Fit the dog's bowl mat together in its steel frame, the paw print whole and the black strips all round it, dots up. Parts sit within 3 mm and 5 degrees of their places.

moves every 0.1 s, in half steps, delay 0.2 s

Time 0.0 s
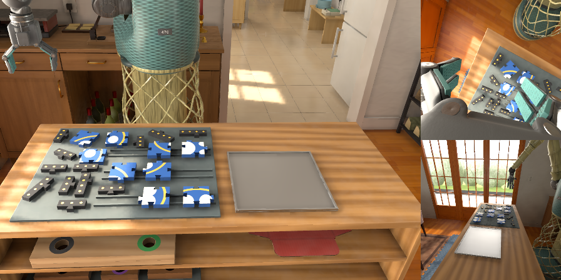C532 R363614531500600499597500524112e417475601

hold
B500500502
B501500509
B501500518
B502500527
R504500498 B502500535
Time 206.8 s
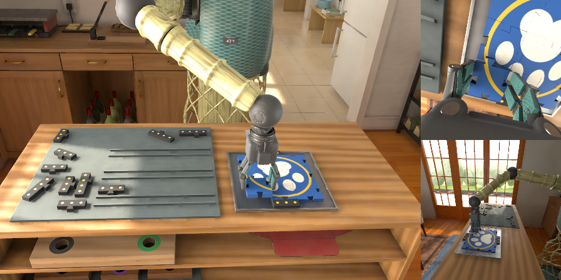C532 R539669463501600500600499505073e449565528

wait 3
R502504501
R502508501
R500510500502500501500
R500508500
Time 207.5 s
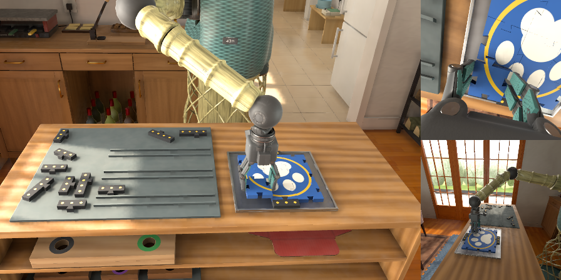C532 R539670463501600499600499505073e449565528

R500508500
R500508500
hold
hold
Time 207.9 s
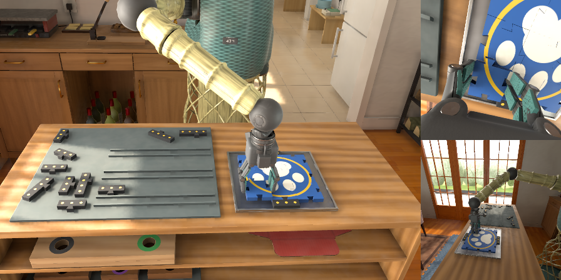C532 R539671462500600500600500505073e450566527

hold
hold
R502504501
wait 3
R500500500
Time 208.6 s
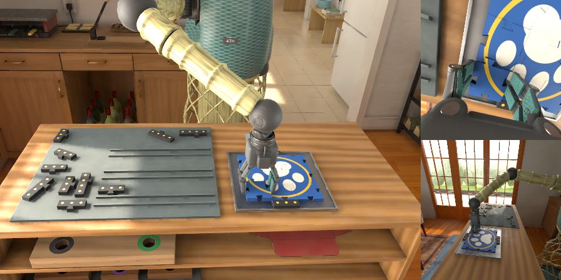C532 R539672462500600500600500505073e450566527

R500500500500500500509
R500498500
hold
hold
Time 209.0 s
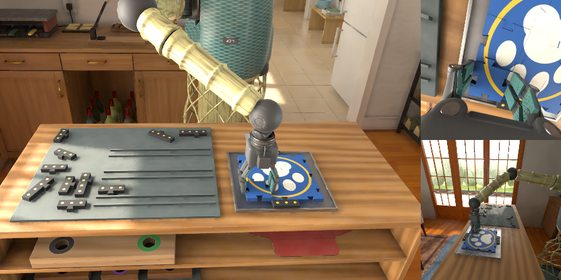C532 R539672462500600500600500505081e450566527

R502498501
R502488501e493498502
R502480501e493496502
R513482506
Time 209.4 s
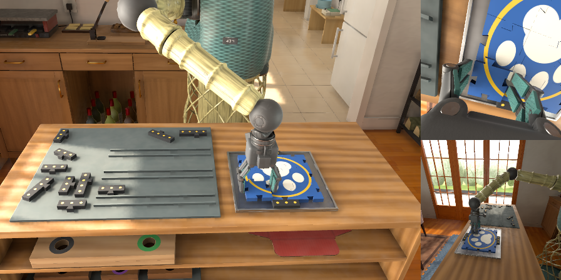C532 R539671463500600500600500505082e449566527

R525490514498500499500
R521496510
hold
hold
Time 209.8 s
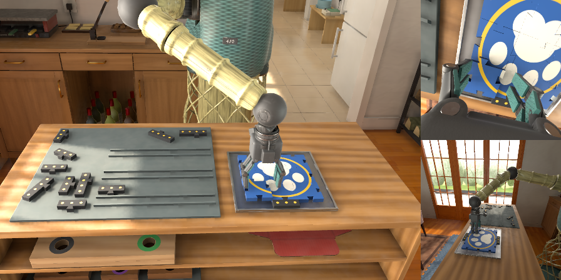C532 R543668464501600499600499505082e451564528

R500500500500500500460
R502498501500500500460
R502498501500500500460
R500500500500500500462
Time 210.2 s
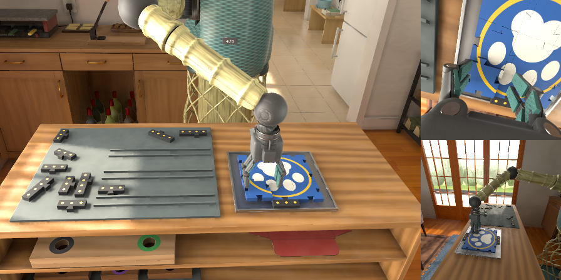C532 R543668464501600499600499505067e451564528

hold
hold
R502500501
R506502505
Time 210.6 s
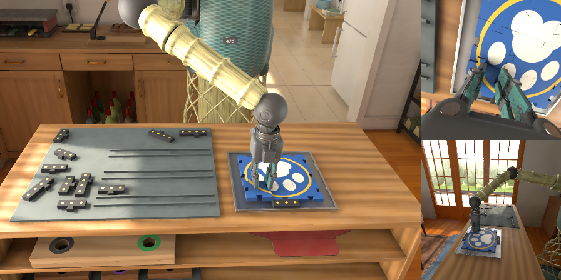C532 R543668464501600499600499505029e451564528

R510506506
R507510504
R504512501
R502516501
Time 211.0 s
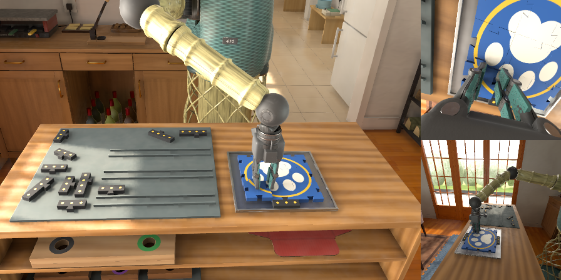C532 R544669465501600499600499505029e452564527

R502522501
R502522501
R502520501e497518497
hold
